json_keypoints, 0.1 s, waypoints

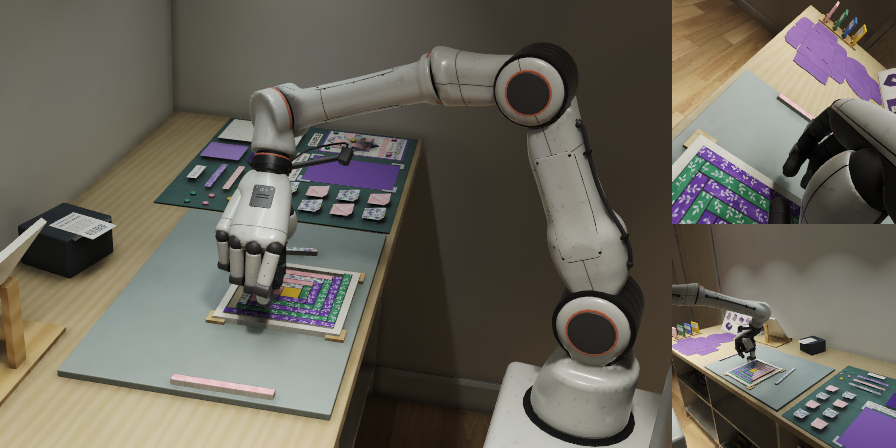R 554 71 57, -1 -1 -100, -14 99 -1, 14, tips 24 42 154, 25 92 157, 9 61 105, -14 57 93, -31 56 83. Base. Camera 100 1226 782, 26 -86 -43, -95 -32 6
{"arm": {"points": [555.2, 72.7, 176.8, 556.3, 54.2, 57.1, 551.5, 87.7, 56.6], "thumb": [24.1, 41.5, 154.4], "index": [24.7, 92.0, 156.7], "middle": [8.8, 61.4, 104.6], "ring": [-14.4, 57.5, 92.8], "little": [-30.9, 56.1, 83.3]}, "base": [0.0, 0.0, 0.000]}

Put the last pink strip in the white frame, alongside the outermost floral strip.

{"arm": {"points": [548.7, 184.3, 166.7, 550.4, 167.1, 46.8, 545.8, 201.0, 46.7], "thumb": [24.1, 41.0, 154.4], "index": [23.9, 91.3, 157.3], "middle": [9.3, 61.3, 104.2], "ring": [-14.5, 57.7, 92.8], "little": [-30.5, 55.9, 84.1]}, "base": [0.0, 0.6, 0.000]}
